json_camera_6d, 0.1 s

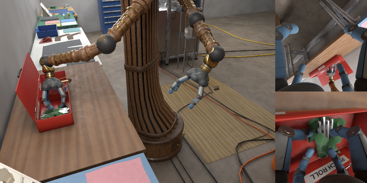R -506 91 1274, 20 98 3, -46 12 -88, 68, tips 0 -44 179, 44 0 179, 0 44 179, -44 0 179. L 252 30 1131, -54 79 29, 29 50 -82, 160, tips 0 89 179, 90 0 179, 0 -90 179, -90 0 179. Base. Camera 1599, -3 -86 -51
{"right": {"position": [-0.506, 0.091, 1.274], "rotation": [0.862, -0.163, -0.480, -0.465, 0.124, -0.877], "gripper": 0.068, "thumb": [0.000, -0.044, 0.179], "index": [0.044, 0.000, 0.179], "middle": [0.000, 0.044, 0.179], "ring": [-0.044, 0.000, 0.179]}, "left": {"position": [0.252, 0.030, 1.131], "rotation": [0.790, 0.360, 0.496, 0.286, 0.499, -0.818], "gripper": 0.160, "thumb": [0.000, 0.089, 0.179], "index": [0.090, 0.000, 0.179], "middle": [0.000, -0.090, 0.179], "ring": [-0.090, 0.000, 0.179]}, "base": [0.000, 0.000, 0.000]}

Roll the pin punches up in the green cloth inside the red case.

{"right": {"position": [-0.505, 0.094, 1.269], "rotation": [0.862, -0.163, -0.480, -0.465, 0.124, -0.877], "gripper": 0.068, "thumb": [0.000, -0.045, 0.179], "index": [0.044, 0.000, 0.179], "middle": [0.000, 0.044, 0.179], "ring": [-0.044, 0.000, 0.179]}, "left": {"position": [0.252, 0.030, 1.131], "rotation": [0.790, 0.361, 0.495, 0.285, 0.498, -0.819], "gripper": 0.159, "thumb": [0.000, 0.090, 0.179], "index": [0.090, 0.000, 0.178], "middle": [0.000, -0.089, 0.178], "ring": [-0.090, 0.000, 0.178]}, "base": [0.000, 0.000, 0.000]}
